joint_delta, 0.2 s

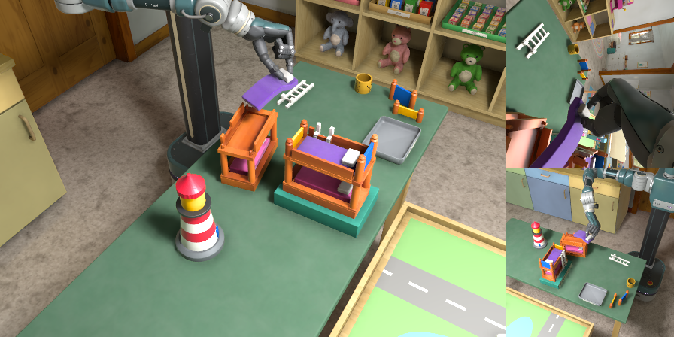R joints 87 93 -90 119 102 -38 -70, 490 -313 209, 59 -15 -79, 24 97 0, 6, tips 14 32 124, 16 62 125, 7 45 63, -10 43 56, -22 42 51. Torso joints 627. Base. Camera 999 -1113 832, -43 56 -70, 81 58 -3

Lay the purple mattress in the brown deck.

R499518496430689432242494t501507498i501493498m500500500r500500500l500500500 B500500500
